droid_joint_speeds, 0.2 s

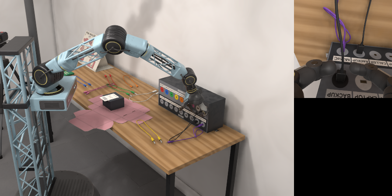R joints 25 57 32 77 -21 37 -123, 941 -41 129, 29 19 -94, -62 78 -3, 22, tips 0 -24 158, 30 123 159, 0 21 160, -30 124 157. Torso joints 536. Base. Camera 611 -1929 1112, 1 91 -42, 100 -1 0

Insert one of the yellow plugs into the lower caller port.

[0.01, -0.03, 0.01, 0.03, 0.00, 0.00, 0.00, 0.87, 0.000, 0.000, 0.000, 0.000, -0.006, 0.002, 0.000, 0.000, 0.000, 0.000, 0.000, 0.000, 0.000, 0.000, 0.000, 0.00]
